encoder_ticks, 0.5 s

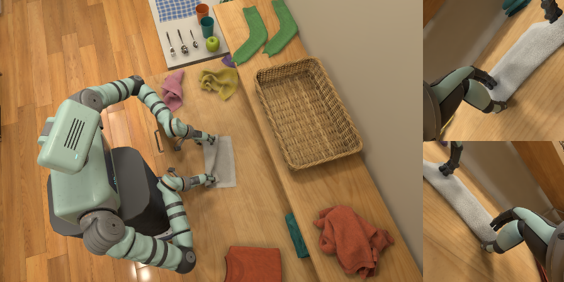R joints 47 38 -77 124 25 -116 131, 423 -80 828, 36 -2 -93, 93 -4 36, 35, tips 13 16 104, 18 63 105, 4 63 105. L joints 39 42 -55 117 34 -82 84, 467 97 824, 16 -4 -99, -95 25 -17, 40, tips 12 -13 104, 17 -66 105, 3 -66 105. Torso joints 247. Base. Camera 390 -426 2130, 8 37 -93, 96 -28 -4
2579,2477,1171,3453,2338,729,3538,35,13,16,104,18,63,105,4,63,105,2489,2528,1425,3385,2433,1110,3006,40,12,-13,104,17,-66,105,3,-66,105,247,0,0,2048

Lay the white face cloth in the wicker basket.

2581,2475,1153,3433,2315,750,3546,35,13,15,104,18,63,105,4,64,105,2484,2523,1417,3370,2414,1129,3004,40,12,-13,104,17,-66,105,3,-66,105,247,0,0,2048
